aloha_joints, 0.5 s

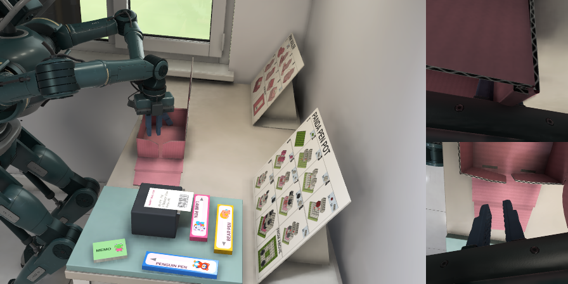R joints 119 34 -117 94 -65 80 -57, 479 -159 901, -1 2 -100, 95 32 0, 18. L joints 103 30 -114 110 -118 66 -91, 513 100 802, 51 0 -86, 0 100 0, 9. Torso joints 255. Base. Camera 587 -1276 1534, 6 86 -51, 100 -2 8
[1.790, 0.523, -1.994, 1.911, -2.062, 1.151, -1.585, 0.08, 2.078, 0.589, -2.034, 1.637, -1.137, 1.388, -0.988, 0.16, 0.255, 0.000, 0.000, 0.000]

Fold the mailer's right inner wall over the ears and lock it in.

[1.763, 0.513, -2.016, 1.907, -2.132, 1.136, -1.546, 0.00, 2.006, 0.807, -2.007, 1.634, -1.254, 1.441, -2.000, 0.00, 0.256, 0.000, 0.000, 0.000]
